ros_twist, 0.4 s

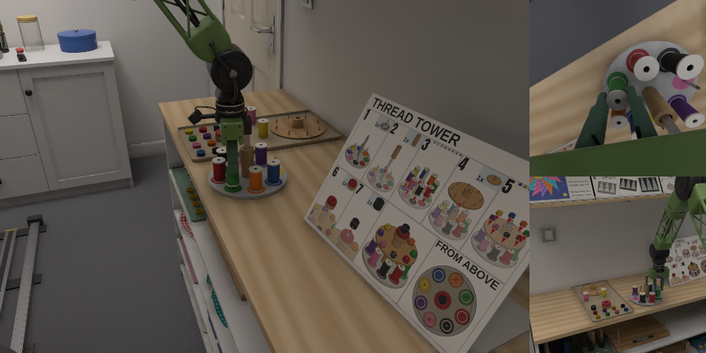R 820 -120 882, 0 0 -100, 26 97 0, 31. Base. Camera 535 -995 1369, 34 81 -48, 92 -39 0

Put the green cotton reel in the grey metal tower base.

twist: {linear: {x: 0.001, y: 0.000, z: -0.026}, angular: {x: 0.00, y: 0.00, z: 0.00}}
gripper: {position: 0.000}
cmd_vel: {linear: {x: 0.000, y: 0.000}, angular: {z: 0.000}}
